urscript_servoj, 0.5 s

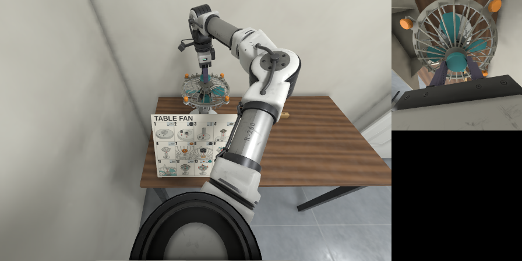R joints 35 110 -99 65 -74 93 -66, 874 -43 306, 1 -11 -99, 100 9 0, 46. Torso joints 676. Base. Head 0 52. Camera 246 0 701, 62 0 -78, 0 -100 0
servoj([0.6022, 1.9127, -1.7278, 1.1351, -1.2980, 1.6225, -1.1519])
rq_move(148)
set_torso([0.676])
set_base([0.000, 0.000, 0.0000])
set_head([-0.0009, 0.8999])

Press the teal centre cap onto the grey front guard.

servoj([0.6170, 1.9009, -1.7333, 1.1599, -1.3056, 1.6044, -1.1434])
rq_move(171)
set_base([0.000, 0.000, -0.0002])
set_head([-0.0033, 0.8975])
